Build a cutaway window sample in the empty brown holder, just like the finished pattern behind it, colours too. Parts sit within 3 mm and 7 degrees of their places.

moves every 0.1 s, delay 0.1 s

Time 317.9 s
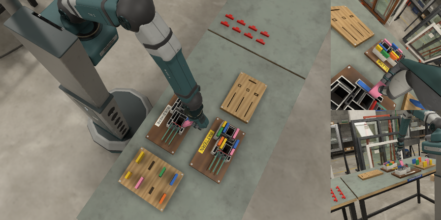C571 R539741321470594518578535448006t515535624i521556625m504556626e486612356

R502502500
R503500500
R504500501
R503500501499499499500
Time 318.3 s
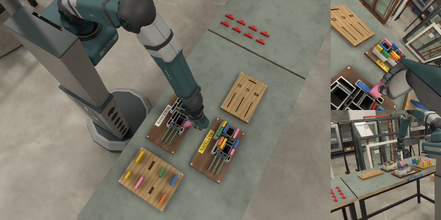C571 R540742321470594518578535448006t515535624i521556625m504556626e487613356

R498500503496499494500
R493499507492498490500
R489499509491498488500m500494497
R488500509490498487500
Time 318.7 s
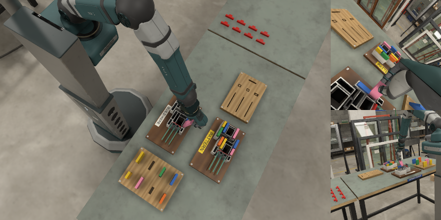C571 R539742323480597509583522448006t515535624i521556625m504556626e486611357

R488502509490497487500
R489502509490497489500
R493501506494498493500
hold
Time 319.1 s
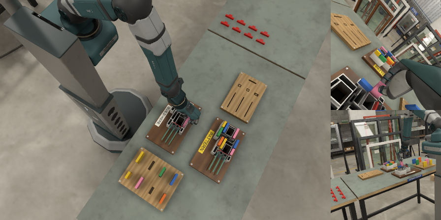C571 R535742326497600493586499450006t515535624i521556625m504556625e485607358

R500501500
hold
hold
hold
R498502498500500500500
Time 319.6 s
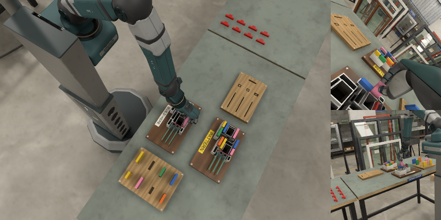C571 R535743326497600493586499450006t515535624i521556625m504556625e485607358

R497505496499500500500
R497505495
R496505494
R496508495499500501500
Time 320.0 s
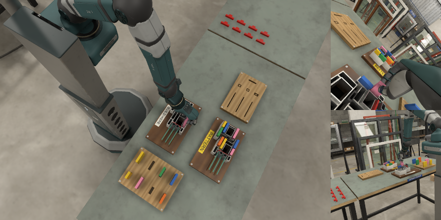C571 R534744325497600492586499450006t515535624i521556625m504556626e485609357

R497510496
R498513497
R499515498t500512496
R499514499
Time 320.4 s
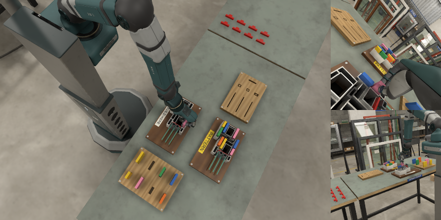C571 R533749323496600492586499450006t515535624i521556625m504556626e486612355

R500511499
R499506500
hold
hold
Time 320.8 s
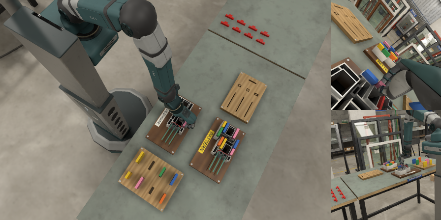C571 R533753323496600492586499450006t515535624i521556625m504556626e488616354

hold
Rt500506499i500495499m500497499
Rt500501500i500499500m500499500
Rt500498500i500502500m500502500
Rt500496500i500504500m500504500
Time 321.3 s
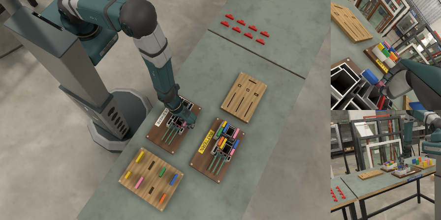C571 R533753323496600492586499450009t515533625i521556626m504556626e488616354

Ri500505499m500505499
Ri500505500m500505500
Rt500501500m500504500
Rt500501500
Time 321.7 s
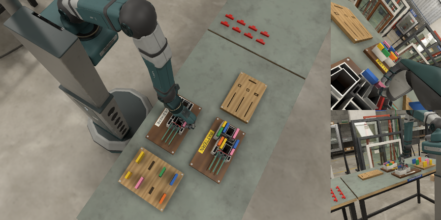C571 R533753323496600492586499450017t515530624i521562625m504562625e488616354

R500496500i500501500
R500488500
R501480503
R502474508501501499500
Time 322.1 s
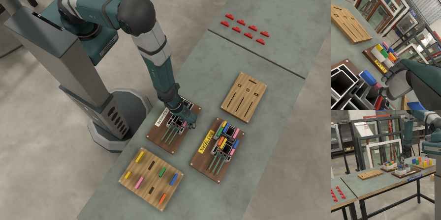C571 R533750323496600492586499450017t515531624i521563625m504563626e487614354

R505478519503501498500
R510491534505501497500
R513500545507501496500
R514502548508501496500
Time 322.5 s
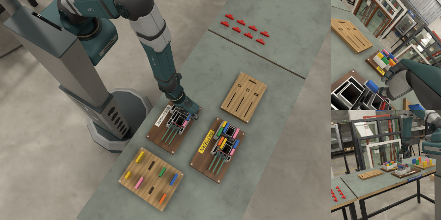C571 R536743334500600497586498449017t515531624i521563625m504563626e486607361

R514501549508501496500
R514502550508500497500
R512501539506500498500
R506501519503500499500
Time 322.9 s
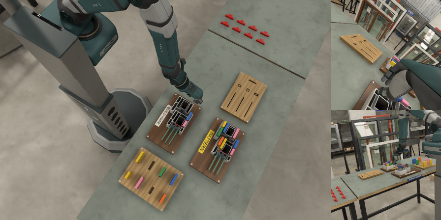C571 R542744355505599509585500448017t515531624i521563625m504563626e491607370

hold
hold
hold
hold
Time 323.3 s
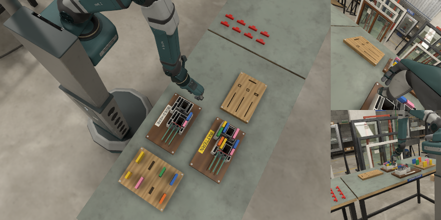C571 R543744358506599510585500448017t515531624i521563625m504563626e492607373

hold
R501500501
hold
hold
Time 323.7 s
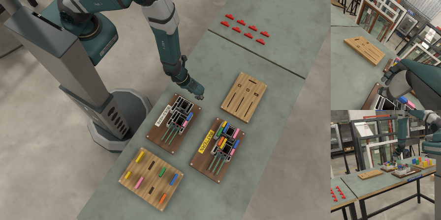C571 R543744358506599510585500448017t515531624i521563625m504563626e492607373

hold
hold
B498500500
B492500500
B484500500
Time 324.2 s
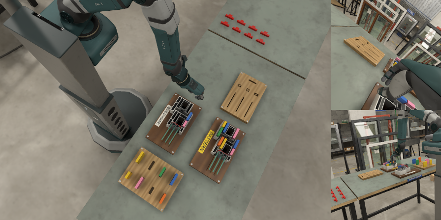C571 R543744358506599510585500448017t515531624i521563625m504563626e492607373

B475500500
B467500500
B460500500
B453500500
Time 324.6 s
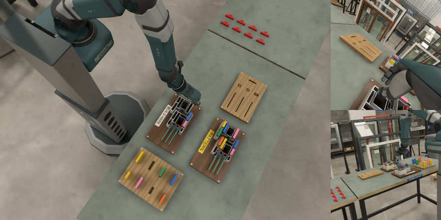C571 R538744349506599510585500448017t515531624i521563625m504563626e487607364

B446500500
B441500500
B437500500
B434500500
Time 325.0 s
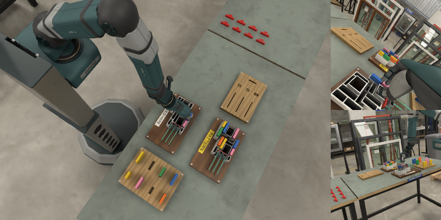C571 R526744329506599510585500448017t515531624i521563625m504563626e475607344

B432500500
B431500500
B431500500
B432500501
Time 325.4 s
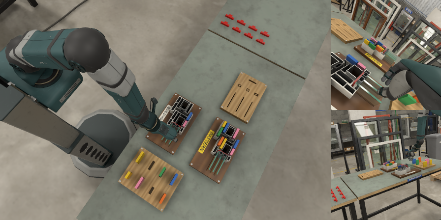C571 R510744304506599510585500448017t515531624i521563625m504563626e459607319

B434500501
B437500500
B442500500
B447500500
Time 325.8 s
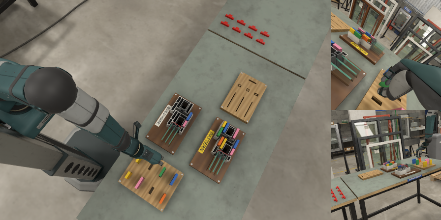C571 R493744276506599510585500448017t515531624i521563625m504563626e441607289

B453500500
B460500500
B467500500
B475500500
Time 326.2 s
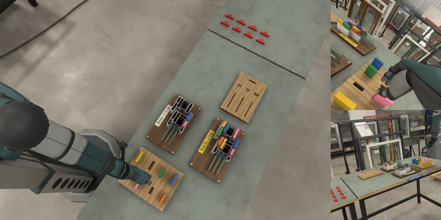C571 R484744261506599511585500448017t515531624i521563625m504563626e433607276

B483500500
hold
hold
hold
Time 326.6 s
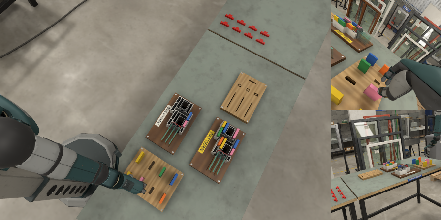C571 R480744254506599511585500448017t515531624i521563625m504563626e429607270

hold
hold
R499511499t500494500i500505500m501505500
R499521499
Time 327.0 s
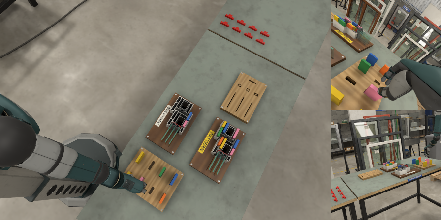C571 R480744255506599510585500448017t515531624i521563625m504563626e430608269

R500522499
R500517500
R500513501
R500511501
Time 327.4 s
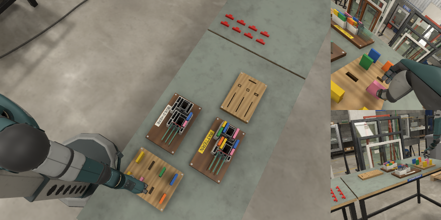C571 R480752254506599510585500448028t515525624i521568625m504568626e433614268

hold
hold
R500500500
hold
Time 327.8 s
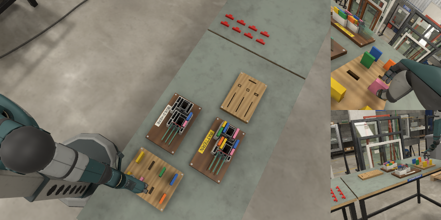C571 R480755255506599510585500448028t515525624i521568625m504568626e434617268

Rt500506500i500495500m500494500
hold
Ri500494500m500494500
Rt500505500i500494500m500494500
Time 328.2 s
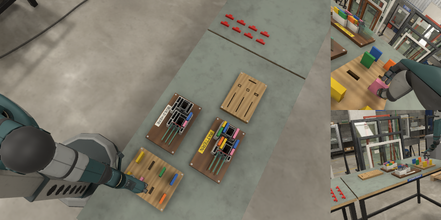C571 R480755255506599510585500448020t515529624i521564626m504564626e434617268

Rt500504500i500494500m500494500
Rt500504500i500494500m500494500
Rt500505500i500494500m500494500
Rt500500499m500499500
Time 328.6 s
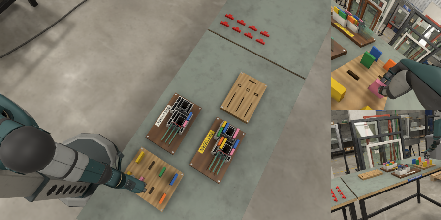C571 R480755255506599510585500448009t515533625i521558626m505557626e434617268

Rt501506498i500497498m500498498
Rt501512496i500495497m500497497
R500499500t502516495i499493496m500496497
R500492500t501514496m500496498
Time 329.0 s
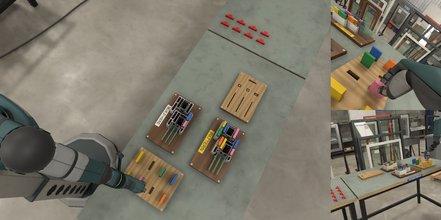C571 R480755255506599510585500448007t515534624i521556625m504556625e434617268

R500485500
R500477500i500492497
R499472500m500495498
R500464500
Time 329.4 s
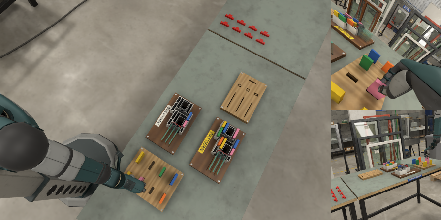C571 R480749255506599510585500448006t515535624i521556625m504556625e432612269

R500459498501500502500
R502465489502501507500
R503477480503501512500
R504488475504501515500
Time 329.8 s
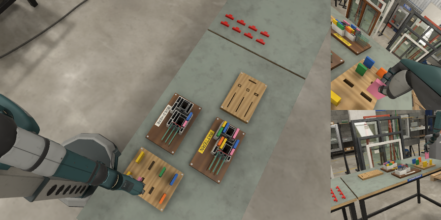C571 R480733253502599511585504447006t515535624i521556625m504556625e423598271

R505494473505501516500
R504497473506500516500
R503498474506500515500
R501499483504500509500
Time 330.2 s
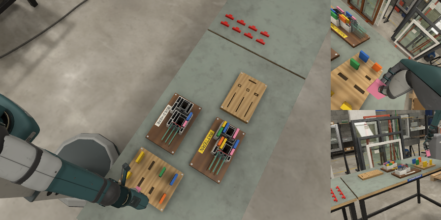C571 R481730242479596519581528448006t515535624i521556625m504556625e421599267

R500499494
hold
hold
R500500500500500500500
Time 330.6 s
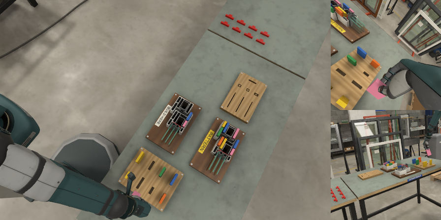C571 R481729238472593522578536449006t515535624i521556625m504556625e422601264

R500500499
B502500500
B508500500
B516500500
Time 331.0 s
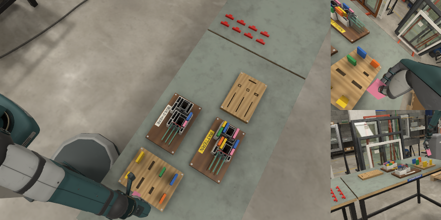C571 R481729238472593522578536449006t515535624i521556625m504556625e422601265

B525500500
B533500500
B541500500
R500500501 B547500500
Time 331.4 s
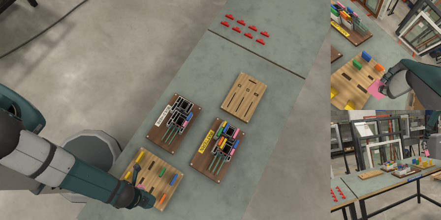C571 R487729249472593522578536449006t515535624i521556625m504556625e430601278

B553500499
B559500499
B563500499
B566500500
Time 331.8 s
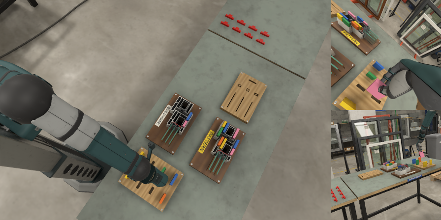C571 R498729266472593522578536449006t515535624i521556625m504556625e440601293

B568500500
B570500500
B570500499
B569500499
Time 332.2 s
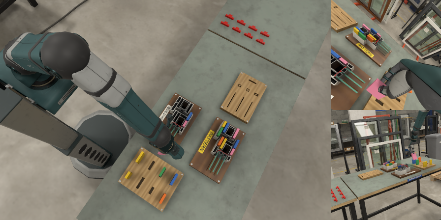C571 R514729291472593522578536448006t515535624i521556625m504556625e455601318

B566500500
B563500500
B558500500
B553500499
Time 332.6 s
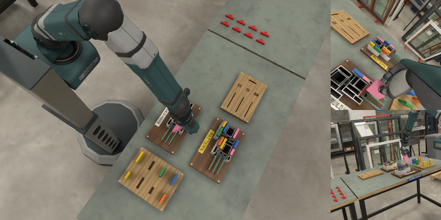C571 R529729316472593522578536448006t515535624i521556625m504556625e471601343

B547500499
B541500500
B533500500
B525500500
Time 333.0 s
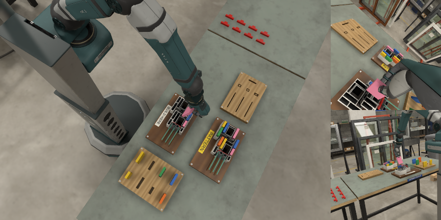C571 R540729334472593522578536448006t515535624i521556625m504556625e482601361

B516500500
B508500500
hold
hold
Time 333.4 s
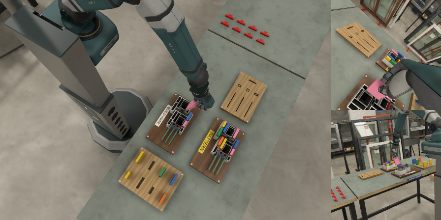C571 R544729341472593522578536448006t515535624i521556625m504556625e486601368

hold
hold
R503506504500499501500
R504513507501498502500
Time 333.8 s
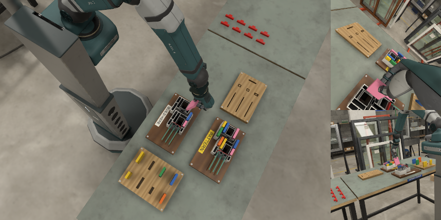C571 R544729341472593522578536448006t515535624i521556625m504556625e486601368

R503521505
R502525502
R500517500
hold
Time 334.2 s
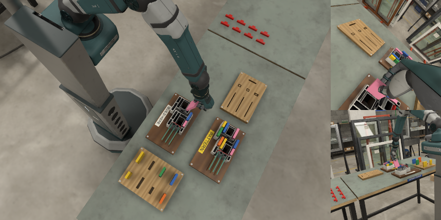C571 R546738343469592523578538450006t515535624i521556625m504556625e490608367

R500500500
hold
hold
R500503500500499500500
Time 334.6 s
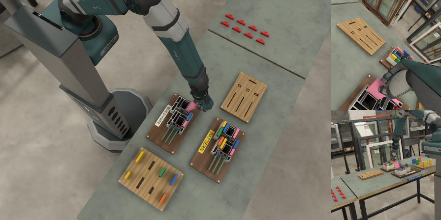C571 R545739343470593523578538450006t515535624i521556625m504556625e491608366

R500506500
R500506500
R500504500
R501502501
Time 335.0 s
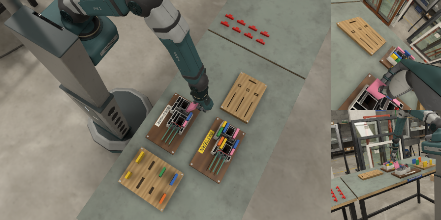C571 R546741343469593522578538451006t515535624i521556625m504556625e492610366

R503500501
R504500501
R503501500500500499500
R498500502497499494500
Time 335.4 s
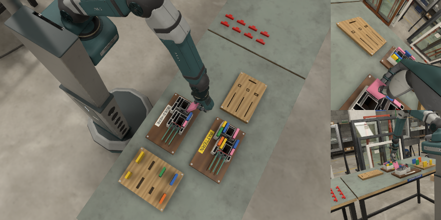C571 R547742343469593522578538451006t515535624i521556625m504556625e492611366

R492499505494499489500
R488499507493499487500
R487500507492499486500
R486502507492499485500
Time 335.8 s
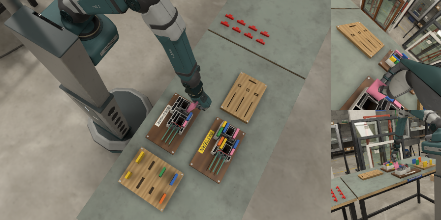C571 R545741344482597515583523449006t515535624i521556625m504556625e490607368

R486503507493499486500
R491502505495499492500
hold
R500500500500500500500
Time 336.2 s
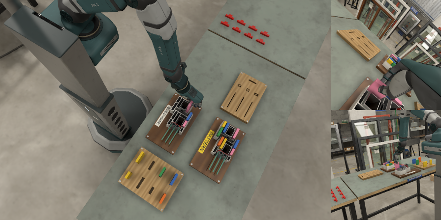C571 R540742347500600504586502450006t515535624i521556625m504556625e489605368

hold
hold
hold
R499504499
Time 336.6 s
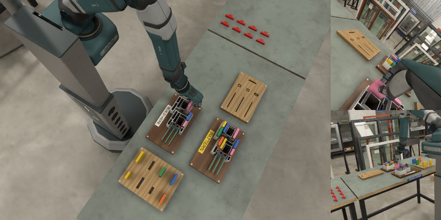C571 R540742347500600504586502449006t515535624i521556625m504556625e489605368

R498507498
R498509497
R499511497499500500500
R499514498
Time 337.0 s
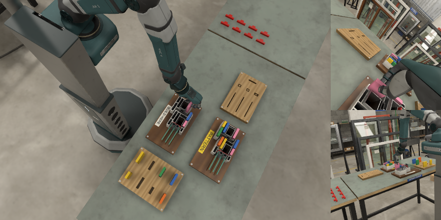C571 R539745346500600504586502449006t515535624i521556625m504556625e490607367

R499516499
R499515500
R500512500500500500500
R500507500
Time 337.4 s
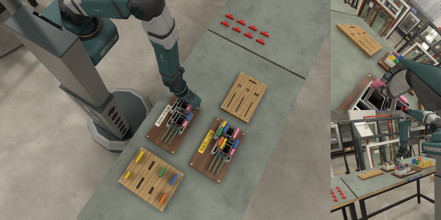C571 R539751345500600504586502449006t515535624i521556625m504556625e493613365

hold
hold
R499500500
hold
hold
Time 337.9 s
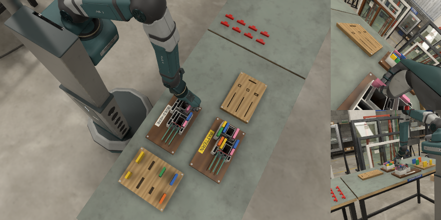C571 R539753345500600504586502449006t515535624i521556625m504556625e494615365

R499500499
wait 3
Rt500507498i499496499m500497499
Rt500499500i500499500m500499500
Rt500498500i500502500m500502500
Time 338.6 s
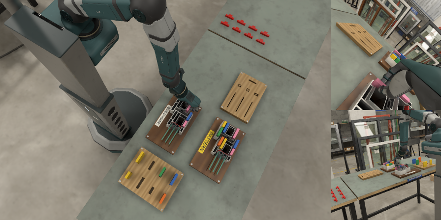C571 R539753345500600504586502449007t515535624i521557625m504557626e494615365

Rt500496500i500504500m500504500
Rt500497500i500505500m500505500
Rm500505500
hold
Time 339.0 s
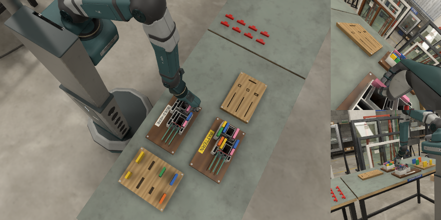C571 R539753345500600504586502449015t515531624i521561625m504561626e494615365

Ri500501500
R500496500i500501500
R500490500
R498484500
